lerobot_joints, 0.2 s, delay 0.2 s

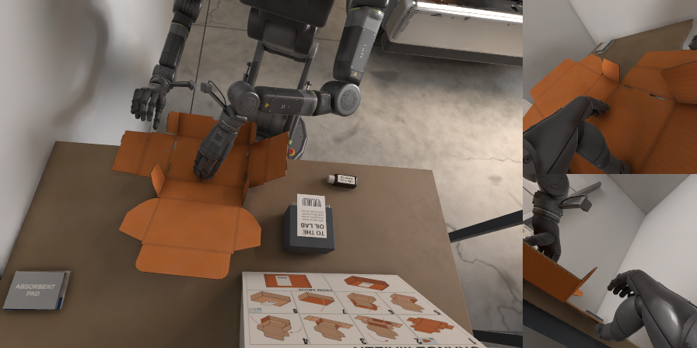R joints -8 26 -7 95 13 31 12, 485 -263 836, 93 24 -29, 28 7 96, 64, tips 15 7 124, 21 86 125, 4 87 125, -13 87 122, -27 88 110. L joints 49 7 -57 86 19 -73 47, 529 -61 816, 1 -12 -99, -97 25 -4, 96, tips 15 12 122, 21 -105 125, 4 -106 125, -13 -105 122, -28 -103 103. Torso joints 276. Base. Camera 879 135 1570, -42 -4 -90, -31 95 10
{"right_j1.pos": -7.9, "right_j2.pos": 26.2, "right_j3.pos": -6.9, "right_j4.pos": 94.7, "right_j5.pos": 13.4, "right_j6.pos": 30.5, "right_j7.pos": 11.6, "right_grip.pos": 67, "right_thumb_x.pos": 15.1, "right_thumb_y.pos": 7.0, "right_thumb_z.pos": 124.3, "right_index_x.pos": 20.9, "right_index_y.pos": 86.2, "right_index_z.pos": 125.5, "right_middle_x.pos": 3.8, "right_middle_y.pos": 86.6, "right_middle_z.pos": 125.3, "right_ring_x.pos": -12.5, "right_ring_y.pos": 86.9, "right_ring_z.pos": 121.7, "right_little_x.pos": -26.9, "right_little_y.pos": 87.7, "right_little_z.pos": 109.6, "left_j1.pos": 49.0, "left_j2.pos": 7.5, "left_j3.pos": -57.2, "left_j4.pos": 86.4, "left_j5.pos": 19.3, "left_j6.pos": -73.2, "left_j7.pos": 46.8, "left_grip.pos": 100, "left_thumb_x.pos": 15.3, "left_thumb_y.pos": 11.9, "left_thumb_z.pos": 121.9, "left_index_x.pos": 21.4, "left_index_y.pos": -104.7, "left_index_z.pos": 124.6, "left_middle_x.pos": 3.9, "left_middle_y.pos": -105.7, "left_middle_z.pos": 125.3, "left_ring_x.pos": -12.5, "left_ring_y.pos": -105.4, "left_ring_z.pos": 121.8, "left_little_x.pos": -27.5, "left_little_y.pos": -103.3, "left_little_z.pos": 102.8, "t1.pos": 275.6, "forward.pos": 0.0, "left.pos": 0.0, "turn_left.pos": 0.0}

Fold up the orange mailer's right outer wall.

{"right_j1.pos": -0.3, "right_j2.pos": 22.8, "right_j3.pos": -9.1, "right_j4.pos": 87.8, "right_j5.pos": 10.6, "right_j6.pos": 32.6, "right_j7.pos": 8.4, "right_grip.pos": 67, "right_thumb_x.pos": 15.0, "right_thumb_y.pos": 7.0, "right_thumb_z.pos": 124.3, "right_index_x.pos": 21.0, "right_index_y.pos": 86.0, "right_index_z.pos": 125.5, "right_middle_x.pos": 3.7, "right_middle_y.pos": 86.1, "right_middle_z.pos": 125.2, "right_ring_x.pos": -12.6, "right_ring_y.pos": 87.1, "right_ring_z.pos": 121.7, "right_little_x.pos": -27.3, "right_little_y.pos": 89.1, "right_little_z.pos": 109.2, "left_j1.pos": 48.1, "left_j2.pos": 7.4, "left_j3.pos": -57.6, "left_j4.pos": 85.1, "left_j5.pos": 19.2, "left_j6.pos": -71.9, "left_j7.pos": 47.0, "left_grip.pos": 91, "left_thumb_x.pos": 19.2, "left_thumb_y.pos": 6.6, "left_thumb_z.pos": 123.1, "left_index_x.pos": 21.3, "left_index_y.pos": -104.7, "left_index_z.pos": 124.7, "left_middle_x.pos": 3.9, "left_middle_y.pos": -106.7, "left_middle_z.pos": 126.3, "left_ring_x.pos": -12.5, "left_ring_y.pos": -105.6, "left_ring_z.pos": 121.8, "left_little_x.pos": -27.5, "left_little_y.pos": -103.4, "left_little_z.pos": 103.0, "t1.pos": 275.0, "forward.pos": -0.1, "left.pos": 0.2, "turn_left.pos": 0.0}
